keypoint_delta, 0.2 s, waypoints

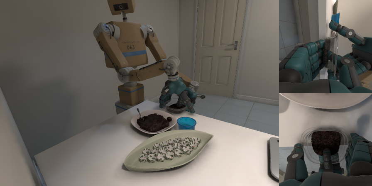R 202 371 789, 15 98 15, -68 -1 73, 156, tips 0 -96 181, 43 91 184, 14 91 184, -14 91 184, -43 91 184. L 229 397 825, -60 21 -77, -12 -98 -17, 0, tips 0 12 180, 43 -10 184, 14 -10 184, -14 -10 184, -43 -10 184. Camera 403, -3 33 94, 100 8 0

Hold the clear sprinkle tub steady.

R499501500495498508509501492t500505502i500497501m500498501r500497501l500497501 L500500500500495500501504501t500488495i500506498m500506498r500506498l500506498
